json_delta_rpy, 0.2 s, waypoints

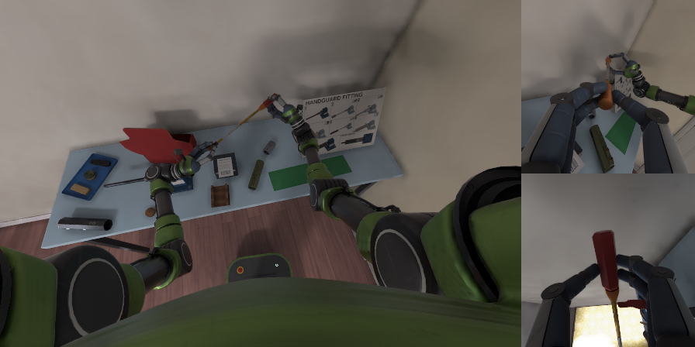R 786 -137 337, 78 62 -3, -2 -3 -100, 19, tips 0 -18 144, 12 17 146, -12 18 146. L 580 131 320, 63 -77 5, -74 -58 33, 4, tips 0 11 144, 12 -10 146, -12 -10 146. Base. Camera 100 -8 961, 46 -6 -88, -12 -99 0

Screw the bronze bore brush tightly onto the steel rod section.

{"right": {"position": {"x": -0.9, "y": 0.7, "z": 0.2}, "rotation": {"roll": 0.4, "pitch": 0.3, "yaw": 0.1}, "grip": 0.03, "thumb": {"thumb_x": 0.0, "thumb_y": 26.0, "thumb_z": -12.0}, "index": {"index_x": 0.0, "index_y": -22.9, "index_z": -10.0}, "middle": {"middle_x": 0.0, "middle_y": -26.9, "middle_z": -13.8}}, "left": {"position": {"x": 0.2, "y": -0.7, "z": -2.0}, "rotation": {"roll": 23.4, "pitch": -26.3, "yaw": -4.5}, "grip": 0.00, "thumb": {"thumb_x": 0.0, "thumb_y": -18.2, "thumb_z": -8.8}, "index": {"index_x": 0.0, "index_y": 14.0, "index_z": -6.2}, "middle": {"middle_x": 0.0, "middle_y": 15.0, "middle_z": -7.0}}, "base": {"forward": -0.1, "left": -0.1, "turn_left": 0.0}}
